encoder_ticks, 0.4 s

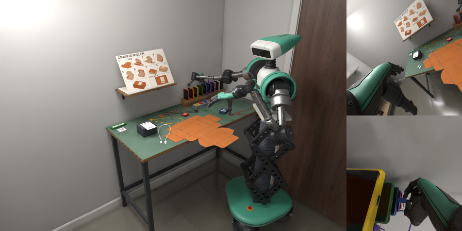R joints 59 42 -19 28 -30 -88 37, 389 -744 1026, -73 -31 -61, 24 -95 20, 0, tips 7 40 102, 20 56 106, 7 43 67, -10 42 58, -22 41 52. L joints 6 49 40 130 83 -95 -7, 369 342 1207, 24 -13 -96, -84 46 -27, 96, tips 15 12 123, 21 -106 124, 4 -106 125, -13 -107 122, -28 -104 102. Torso joints 350. Base. Camera 537 1626 1763, 7 -91 -42, -100 -6 -4
2717,2529,1833,2361,1705,1042,2463,0,7,40,102,20,56,106,7,43,67,-10,42,58,-22,41,52,2116,2603,2509,3523,2995,972,1970,96,15,12,123,21,-106,124,4,-106,125,-13,-107,122,-28,-104,102,350,0,0,2048

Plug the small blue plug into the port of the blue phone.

2719,2522,1830,2370,1705,1029,2454,25,18,18,107,17,71,107,6,43,76,-10,40,66,-21,39,59,2115,2601,2511,3523,2995,971,1968,96,15,12,123,21,-106,124,4,-106,125,-13,-107,122,-28,-104,102,350,0,0,2048
